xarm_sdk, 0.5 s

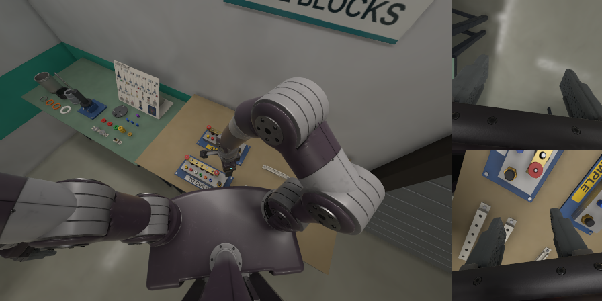R 265 -35 198, 1 1 -100, 99 12 1, 60. L 55 483 309, 0 -1 -100, -89 45 -1, 94. Base. Camera 3 -5 857, 46 -4 -89, -9 -100 0
right.set_servo_cartesian([265.1, -34.8, 198.0, 179.5, -0.7, 96.7])
right.set_gripper_position(539)
left.set_servo_cartesian([54.9, 483.4, 309.2, -179.6, -0.3, -116.9])
left.set_gripper_position(850)
base.move(0.0, 0.0, 0.0)

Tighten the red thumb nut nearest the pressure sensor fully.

right.set_servo_cartesian([256.7, -59.7, 215.4, 179.9, -0.2, 96.8])
left.set_servo_cartesian([55.5, 484.1, 308.9, -179.6, -0.3, -116.9])
base.move(0.0, -0.1, 0.0)
